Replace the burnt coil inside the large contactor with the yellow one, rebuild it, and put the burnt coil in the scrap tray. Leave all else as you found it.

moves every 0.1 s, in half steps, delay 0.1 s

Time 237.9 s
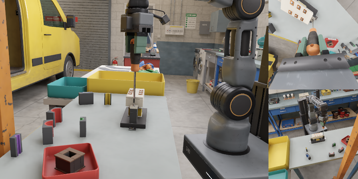C512 R502513436499600499569499427031e586474450

R500500500500390500500
R500500500499388499500
R500500500499388499500
R500500500497386500500
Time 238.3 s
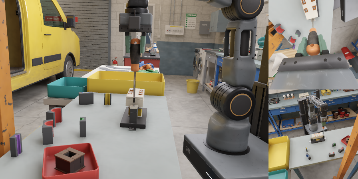C512 R502513436501600499600499499031e585474450

R500500500499388501500
R501500501500388500500
R501500501500386500500
R500500500499386499500
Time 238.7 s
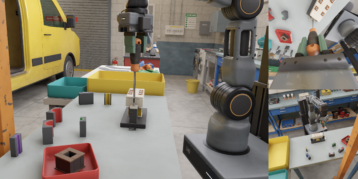C512 R502513436501600500568499573031e585474449

R500500500499388499500
R500500500500388500500
R500500500499388501500
R500498500499386501500
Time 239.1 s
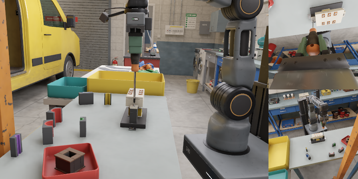C512 R502513436501600501482499598031e585474449

R499498501500386500500
R500500500500388500500
R500500500499388499500
R500500500499388499500
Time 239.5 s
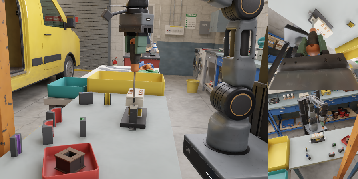C512 R502513436500600501415500553031e585474449

R499500501499388501500
R500500500499388501500
R500498500500394500500
R500498500500410500500
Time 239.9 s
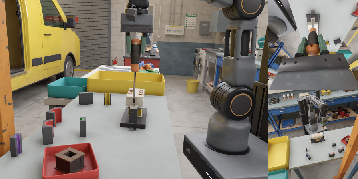C512 R502513436499600501401499485031e586474450

R500500500500444500500
hold
hold
hold
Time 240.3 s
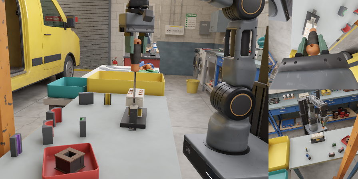C512 R502513436499600501412500453031e586474450

R500510500499500501500
R500520500499506501500
R500516500500536500500
R499506501500572500500
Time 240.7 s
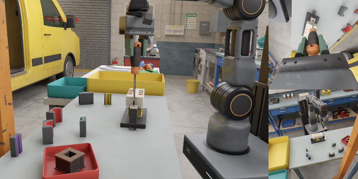C512 R502516436498600501410499457031e586474450

R499506501501598499500
R499506501501610499500
R500506500501612499500
R500506500501614499500
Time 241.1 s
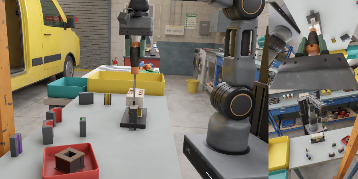C512 R502516436499600501403499526031e586474450

R500506500503614500500
R500506500501614499500
R499506501501614499500
R500506500501614499500
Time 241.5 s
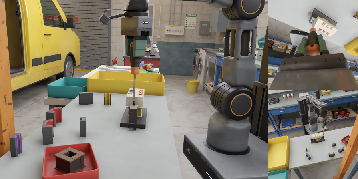C512 R502516436501600501453499588031e585474450

R500506500503616500500
R500506500503614500500
R499506501501614499500
R499506501501614499500
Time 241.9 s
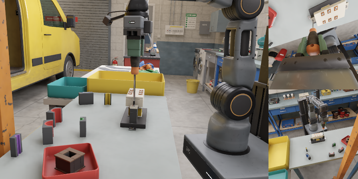C512 R502516436501600500534499594031e585474449

R500506500501614499500
R500506500503614500500
R500506500501614499500
R500506500501614499500
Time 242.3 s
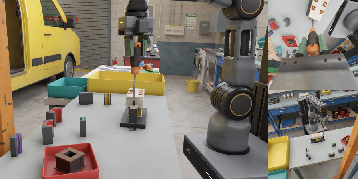C512 R502516436501600499592499539031e585474449

R500506500501614499500
R500506500501614499500
R500506500501614499500
R500506500501614499500
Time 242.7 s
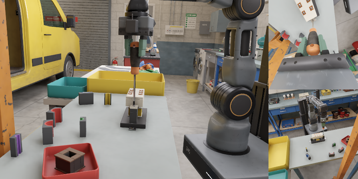C512 R502516436500600498586499450031e586474450

R500506500501606499500
R499506499501592499500
R499506499501556499500
R500506500500522500500
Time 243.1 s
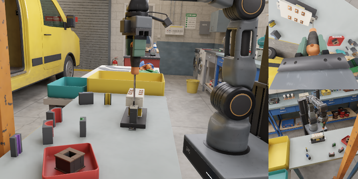C512 R502516436499600499542499409031e586474450

hold
hold
R499494499
R499484499501494499500
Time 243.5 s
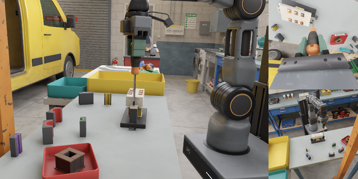C512 R502516436499600498538499408031e586474450

R500484500500462500500
R500494500500426500500
R500498500500404500500
R500500500499394499500
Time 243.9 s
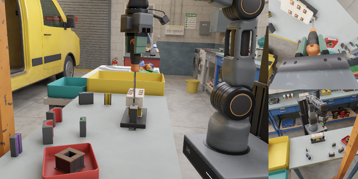C512 R502514436500600499575499434031e585474450

R500500500499388499500
R500500500499388501500
R500500500499388501500
R501500501500388500500
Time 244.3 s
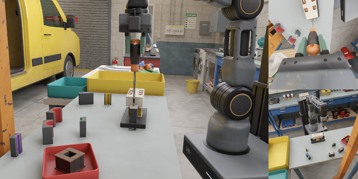C512 R502514436501600499599500510031e585474449

R500500500500386500500
R500498500499386499500
R500498500499388499500
R499500501500388500500
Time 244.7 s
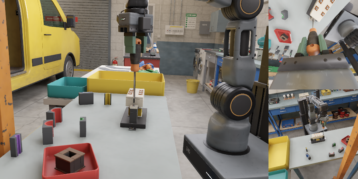C512 R502513436502600500568499574031e585474449

R500500500500386500500
R501500501500386500500
R500500500499388499500
R500500500497388500500
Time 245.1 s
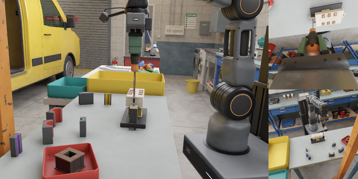C512 R502514436501600501491499600031e585474449

R500500500499388501500
R501500501500388500500
R500498500500388500500
R497500500500386500500
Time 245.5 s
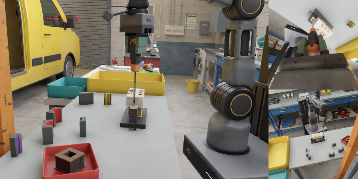C512 R502514436500600502421499562031e585474450

R499500501499386501500
R500500500499390501500
R500498500500396500500
R500498500500410500500
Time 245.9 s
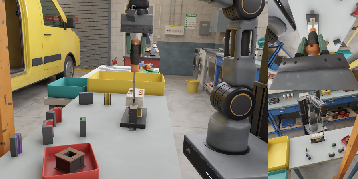C512 R502514436498600501401499484031e586474450

R500500500500444500500
hold
R500498500500496500500
hold
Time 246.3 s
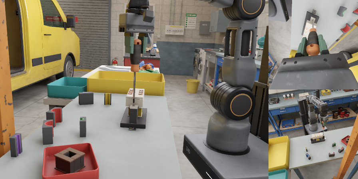C512 R502514436498600501412499452031e586474450

R500500500
R500502500
R500512500
R501520501500506500500
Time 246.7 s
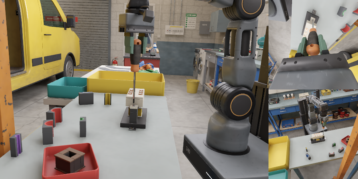C512 R502514436498600501412499452031e586474450

R501516501500538500500
R500506500500574500500
R499506499501598499500
R499506499501608499500
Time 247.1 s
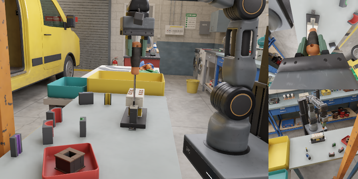C512 R502516436499600501400499495031e586474450

R500506500500614500500
R499506501500614500500
R499506501500614500500
R497506500501614499500
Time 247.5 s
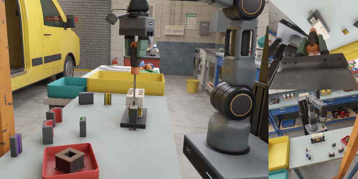C512 R503516436500600501422499562031e586474450

R499506499501614499500
R500506500503614500500
R500506500501614501500
R499506501500614500500
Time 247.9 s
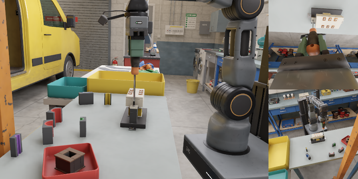C512 R503516436501600501493499600031e585474449

R499506501501614499500
R499506499501614499500
R500506500503614500500
R500506500503614500500
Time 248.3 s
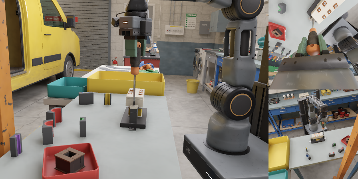C512 R502516436501600499569499572031e585474449

R499506501501614499500
R499506501501614499500
R500506500501614499500
R500506500503614500500
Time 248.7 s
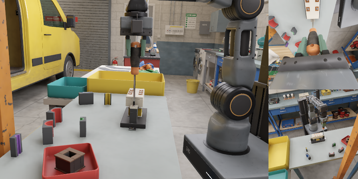C512 R502516436501600498600499499031e585474450

R500506500501614499500
R500506500501612499500
R500506500501606499500
R500506500501592499500
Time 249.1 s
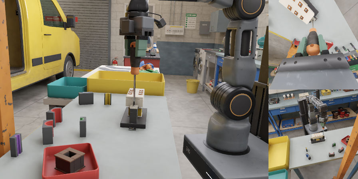C512 R502516436499600498567499426031e586474450

R500506500501558499500
hold
hold
hold
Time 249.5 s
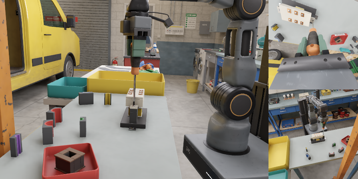C512 R502516436499600499539499408031e586474450

R500494500
R500484500501494499500
R500484500500462500500
R500494500499428499500
R500500500499404499500
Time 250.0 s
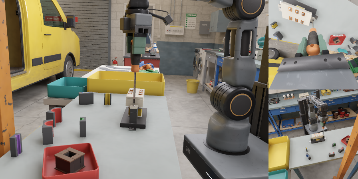C512 R502514436499600499549499413031e586474450

R500500500499394501500
R500498500499388501500
R500498500500388500500
R500500500500388500500
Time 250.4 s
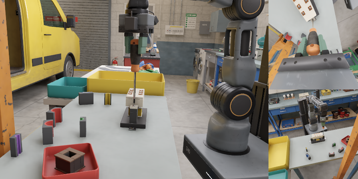C512 R502514436500600498595499470031e585474450

R500500500499388499500
R500500500499388499500
R499500501500386500500
R501500501499386501500
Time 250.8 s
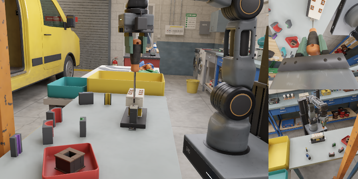C512 R502514436502600500581499558031e585474449

R500500500497388500500
R500500500499388499500
R500500500500388500500
R500500500500388500500
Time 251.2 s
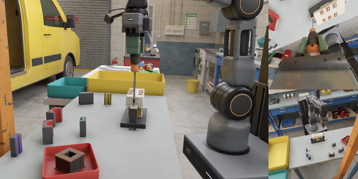C512 R502514436502600500523499597031e585474449

R500498500500388500500
R499498501500386500500
R499500501499386501500
R500500500497388500500
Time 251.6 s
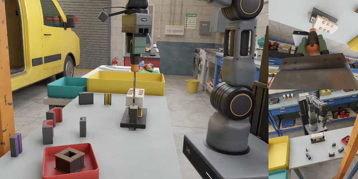C512 R502514436501600502443499582031e585474449

R500500500499388499500
R500498500500388500500
R500500500499388501500
R500500500499396501500
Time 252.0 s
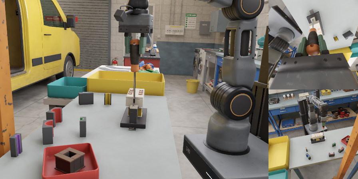C512 R502514436499600501400499504031e586474450

R500498500500410500500
R500498500500444500500
hold
hold
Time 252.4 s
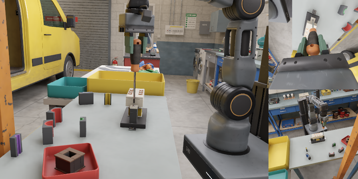C512 R502514436499600501412499453031e586474450

R500500500500500500500
hold
R500502500
R500512500
R501520501500504500500
R501516501500524500500
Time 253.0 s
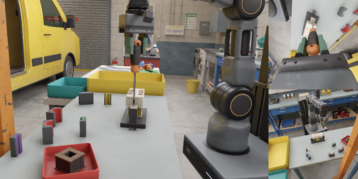C512 R502515436499600501412499452031e586474450

R500506500500550500500
R497506500501580499500
R497506500501602499500
R500506500501612499500
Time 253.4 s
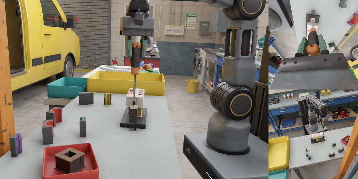C512 R502516436499600501401499485031e586474450

R500506500501614499500
R500506500501614499500
R500506500501614499500
R500506500501612499500
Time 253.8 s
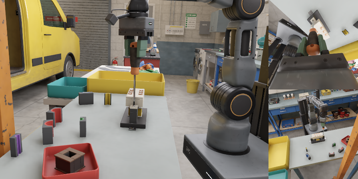C512 R502516436500600501421499562031e585474450

R500506500501614499500
R500506500501614499500
R500506500501610499500
R500506500501592499500
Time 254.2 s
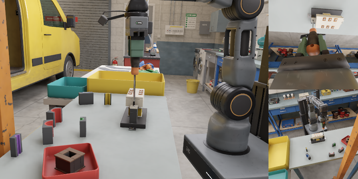C512 R502516436501600501492499600031e585474449

R500506500501570499500
R500506500500540500500
hold
hold
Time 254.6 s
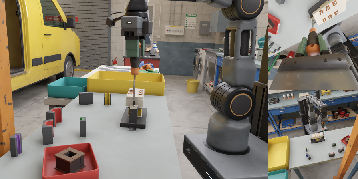C512 R503516436501600500542499591031e585474449

hold
R499506501501532499500
R499506501501564499500
R500506500501588499500
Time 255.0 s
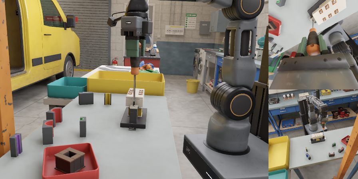C512 R503516436501600500550499586031e585474449

R500506500501602499500
R500506500501596499500
R500506500501578499500
R500506500501548499500
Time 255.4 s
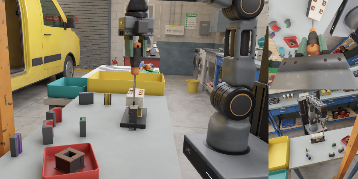C512 R502516436501600499593499537031e585474450

hold
hold
hold
R500506500500532500500
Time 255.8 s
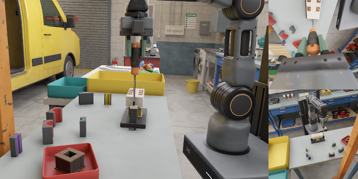C512 R502516436501600499599499517031e585474450

R500506500500564500500
R499506499501590499500
R497506500501602499500
R497506500501598499500
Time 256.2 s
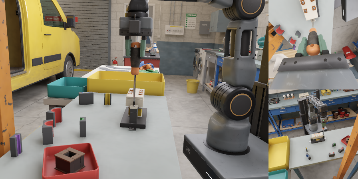C512 R502516436500600498595499469031e586474450

R500506500500580500500
R500506500500548500500
R500506500500522500500
hold
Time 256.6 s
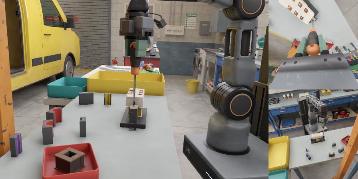C512 R502516436499600498572499431031e586474450

hold
R499506499500544500500
R499506499501580499500
R497506500501564499500
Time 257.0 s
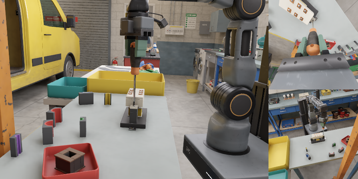C512 R502516436499600498563499422031e586474450

R499506501500528500500
hold
hold
R500494500
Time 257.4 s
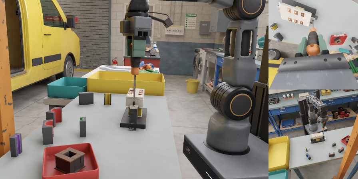C512 R502516436499600499540499409031e586474450

R500484500500498500500
R500480500500470500500
R500486500500434500500
R499500499500406500500
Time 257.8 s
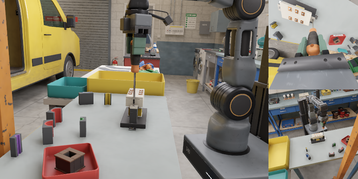C512 R502514436499600499548499412031e586474450

R500500500499392499500
R501500501499388499500
R499500501499388501500
R500500500499388501500
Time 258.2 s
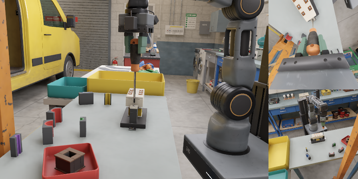C512 R502514436501600499597499478031e585474450

R500500500500386500500
R500500500500386500500
R500500500499388499500
R501498501499388499500
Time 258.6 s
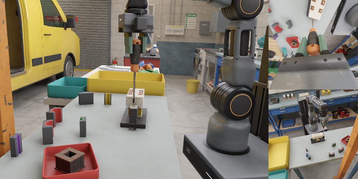C512 R502514436501600499588499548031e585474449

R500500500500386500500
R500500500500388500500
R500500500500388500500
R500500500499388499500
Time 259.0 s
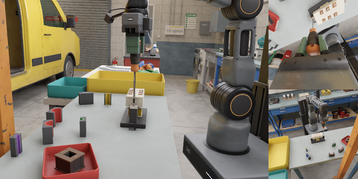C512 R502514436502600501524499597031e584474449

R500500500497388500500
R500500500499396501500
R499498501500412500500
R496488504499446501500
